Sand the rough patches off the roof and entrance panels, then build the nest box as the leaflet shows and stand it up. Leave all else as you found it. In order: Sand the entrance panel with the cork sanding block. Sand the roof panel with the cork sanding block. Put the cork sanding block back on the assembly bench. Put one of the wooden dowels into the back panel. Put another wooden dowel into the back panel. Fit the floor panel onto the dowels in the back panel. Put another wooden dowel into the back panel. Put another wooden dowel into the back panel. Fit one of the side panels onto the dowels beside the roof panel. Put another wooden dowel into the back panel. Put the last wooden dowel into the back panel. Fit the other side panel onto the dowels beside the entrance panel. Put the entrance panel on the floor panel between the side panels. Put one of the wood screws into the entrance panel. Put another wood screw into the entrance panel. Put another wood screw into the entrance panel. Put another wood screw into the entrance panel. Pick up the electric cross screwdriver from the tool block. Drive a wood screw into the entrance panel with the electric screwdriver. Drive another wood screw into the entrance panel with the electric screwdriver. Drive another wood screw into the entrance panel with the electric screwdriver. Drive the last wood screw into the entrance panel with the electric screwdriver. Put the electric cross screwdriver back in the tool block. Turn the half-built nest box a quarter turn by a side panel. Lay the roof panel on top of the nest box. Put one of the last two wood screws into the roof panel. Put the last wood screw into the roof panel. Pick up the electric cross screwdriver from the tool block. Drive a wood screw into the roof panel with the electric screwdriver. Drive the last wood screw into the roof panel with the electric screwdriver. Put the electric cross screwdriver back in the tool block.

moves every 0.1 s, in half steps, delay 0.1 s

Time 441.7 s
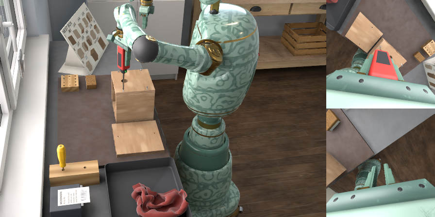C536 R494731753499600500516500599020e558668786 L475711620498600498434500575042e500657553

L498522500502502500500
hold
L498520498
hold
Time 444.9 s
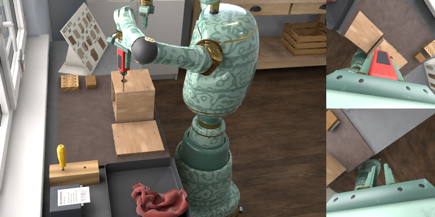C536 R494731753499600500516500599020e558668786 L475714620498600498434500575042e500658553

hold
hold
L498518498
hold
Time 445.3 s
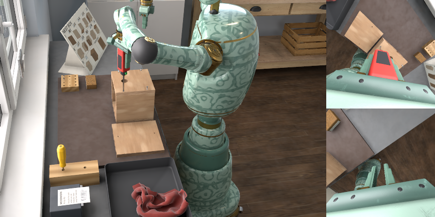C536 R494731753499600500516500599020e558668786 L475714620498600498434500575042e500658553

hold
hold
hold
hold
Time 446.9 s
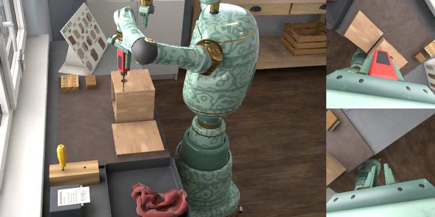C536 R494731753499600500516500599020e558668786 L476715620498600499434500575042e500659552

hold
hold
hold
hold
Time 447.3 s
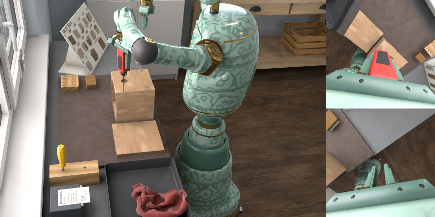C536 R494731753499600500516500599020e558668786 L476715620498600499433500575042e500659552

hold
L498520498
hold
hold
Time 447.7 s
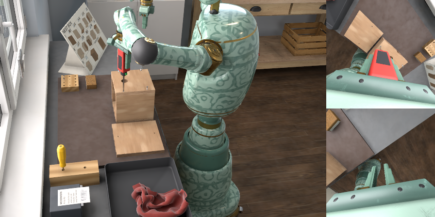C536 R494731753499600500516500599020e558668786 L476715620498600499433500575042e500659552

L496520499
hold
hold
hold
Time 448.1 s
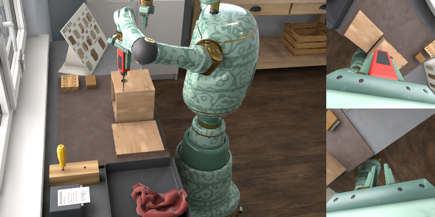C536 R494731753499600500516500599020e558668786 L476715620498600499433500575042e499659552

hold
hold
L498508498
L498498498
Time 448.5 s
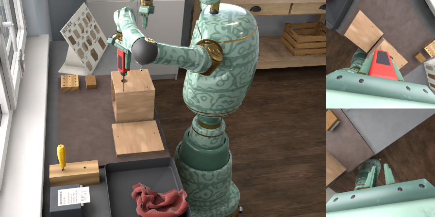C536 R494731753499600500516500599020e558668786 L476715620498600499433500575042e499659552

L498486498
L502472500
L521454505
L546446511
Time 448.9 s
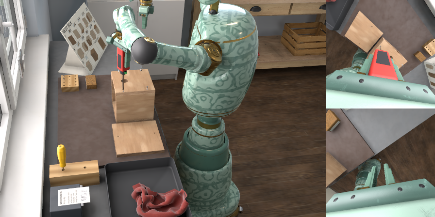C536 R493731752500600500516500599020e558668786 L476711620498600499435499576042e501656552

L573458517
L592478521
L596494522e528450510
L588500519e530446514
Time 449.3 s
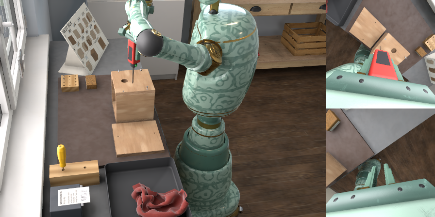C536 R493731753500600500516500599020e558668786 L491704624497600499435499576042e506647553

L558502512e520466511
L523500505500500498500
hold
hold
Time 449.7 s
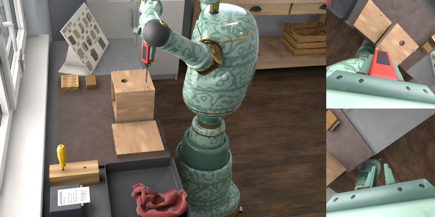C536 R494731753499600500516500599020e558668786 L501705626497600499435499576042e508642555

hold
hold
L502498500
L502498498
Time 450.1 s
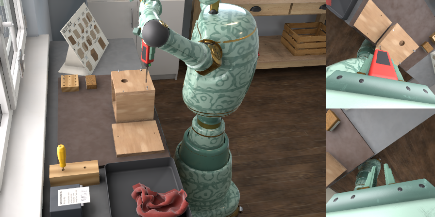C536 R494731753499600500516500599020e558668786 L501705626498600499435500576042e508642555

hold
hold
hold
L505514503
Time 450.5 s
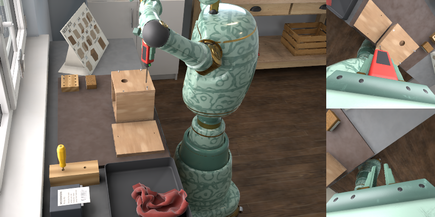C536 R494731753499600500516500599020e558668786 L501705626498600499435500576042e509642554

L507530507e492500511
L507532505e496496511
L504522501e499496508
L502516500500500500500e498500502
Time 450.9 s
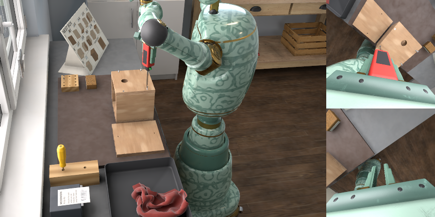C536 R493731753499600500516500599020e558668786 L502710627498600499435500576042e507642556

L502516498
L500520498
L499524496
hold
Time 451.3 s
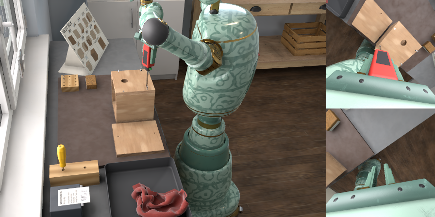C536 R494731753499600500516500599020e558668786 L502711627497600499435499576042e508642556

L501526494
hold
L501526494
hold
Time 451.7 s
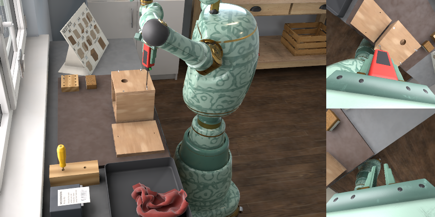C536 R494731753499600500516500599020e558668786 L502712627497600500435498576042e507643556

L503516495
hold
L501516494
hold
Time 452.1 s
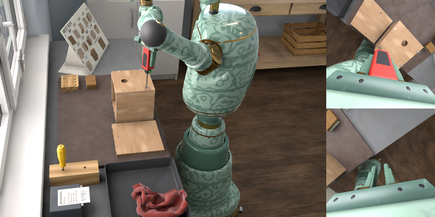C536 R493731753500600500516500599020e558668786 L502714627497600499435499576042e506643556

hold
hold
L504512497
L504520497
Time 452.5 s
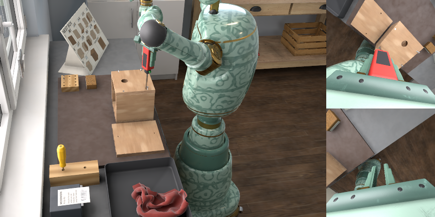C536 R494731753499600500516500599020e558668786 L502714627497600499435499576042e506643557

L504522497
hold
hold
hold
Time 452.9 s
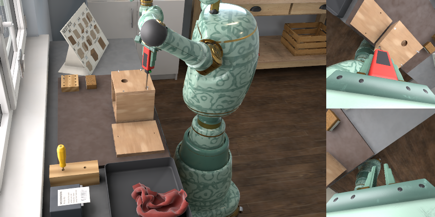C536 R494731753499600500516500599020e558668786 L502714627496600499435498576042e506643556

hold
L498498498500500500500
hold
L500498500500500500500
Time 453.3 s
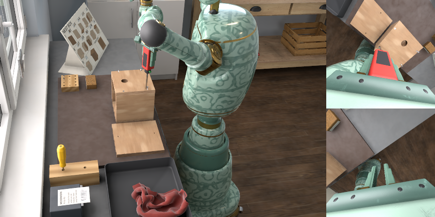C536 R494731753499600500516500599020e558668786 L502714627496600500435498576042e506643556

hold
hold
hold
L500500500
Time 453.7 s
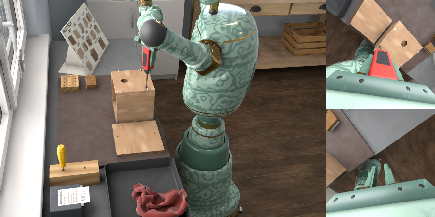C536 R493731753499600500516500599020e558668786 L502714627496600499435498576042e506643557

hold
hold
hold
hold
hold
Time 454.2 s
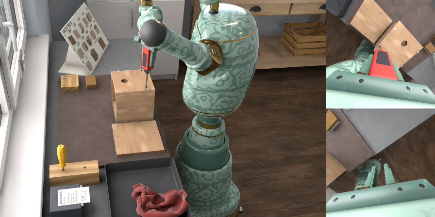C536 R494731753499600500516500599020e558668786 L502714627497600499435498576042e506643557

hold
hold
hold
L502488500
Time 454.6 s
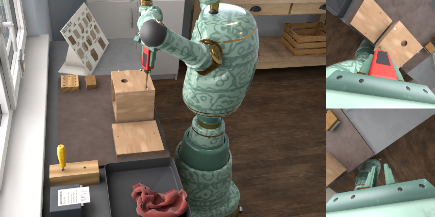C536 R494731753499600500516500599020e558668786 L502714627497600499435498576042e506643557

L502476500
L502468500
R502500500 L501466504
L496456525
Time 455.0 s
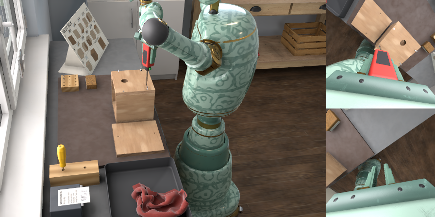C536 R494731752499600500516500599020e558668786 L502709627497600500435498576042e509641556

L487446550
L478460580
L472480599
L470492608
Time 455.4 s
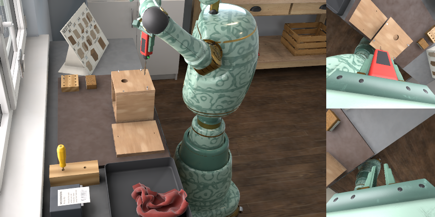C536 R494731753499600500516500599020e558668786 L498701642497600499435499576042e506634572

L470494610
L471498605
L476502595
L484502559
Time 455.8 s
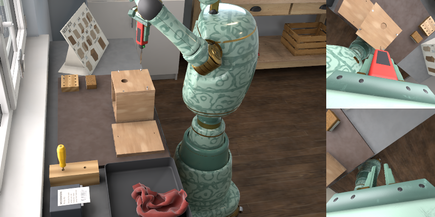C536 R494731753499600500516500599020e558668786 L492701662497600499435499576042e502633589

L493500521
L500498500
hold
hold
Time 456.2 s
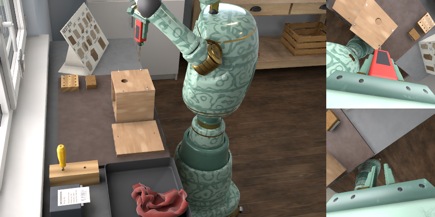C536 R494731752499600500516500599020e558668786 L491701667496600500435498576042e501634596

hold
L500498500
L500498498
L500498498
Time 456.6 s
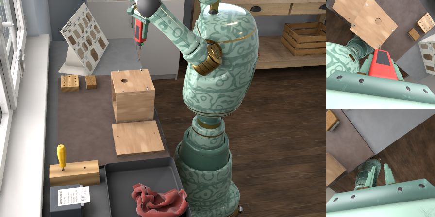C536 R494731753499600500516500599020e558668786 L491701667496600499435498576042e501634596

hold
hold
L504512499500500498500
L506526501
L509534503500502498500e483520507
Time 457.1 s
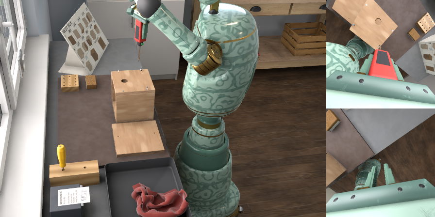C536 R494731753499600500516500599020e558668786 L491702667497600499435498576042e501635596

L509532503500502498500
L506528501
L504522499
L502516500
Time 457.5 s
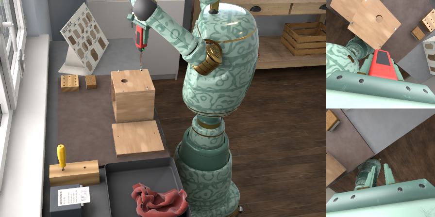C536 R493731753499600500516500599020e558668786 L492710667498600499435500576042e498639597

L502512500
L500516500
L500520498
L500520498
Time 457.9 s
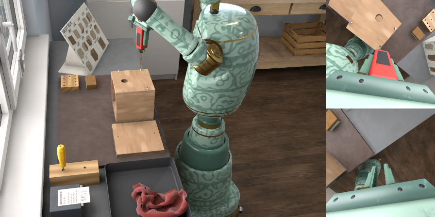C536 R494731752499600500516500599020e558668786 L492711668497600499435499576042e498639598

hold
L499522496
hold
L499524494
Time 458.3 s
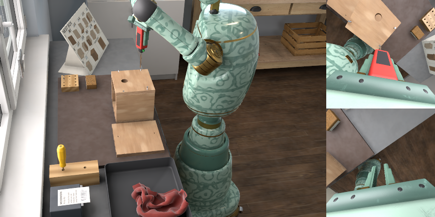C536 R494731753499600500516500599020e558668786 L492711668497600501435497576042e497639597

hold
L499512496496500499500
L503514493
hold
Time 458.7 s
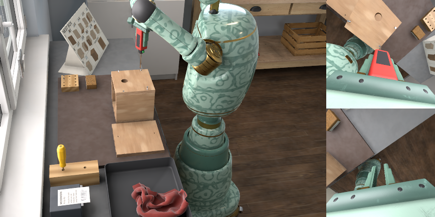C536 R494731753499600500516500599020e558668786 L492712668498600500435498576042e497640597

hold
hold
hold
L502498500
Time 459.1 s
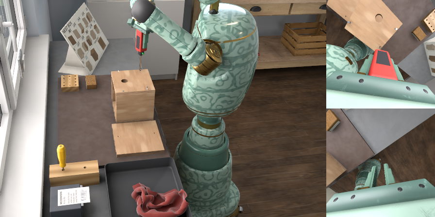C536 R493731753499600500516500599020e558668786 L492714667497600499435499576042e497640598

L502500500
L504510499
L504518499
L504520497
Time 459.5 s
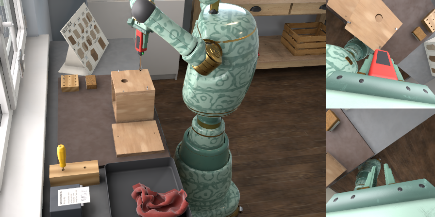C536 R494731752499600500516500599020e558668786 L492714667497600499435499576042e497640598

L502520498
hold
hold
hold
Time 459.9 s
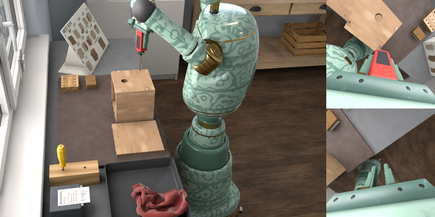C536 R494731753499600500516500599020e558668786 L492714668497600500435498576042e497640598

hold
hold
L500498500500500500500
hold
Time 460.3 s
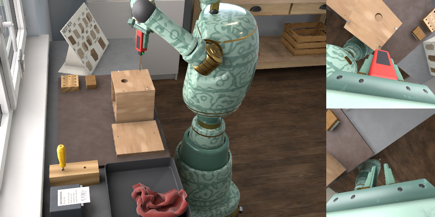C536 R494731753499600500516500599020e558668786 L492714668497600500435498576042e497640598

hold
hold
hold
hold
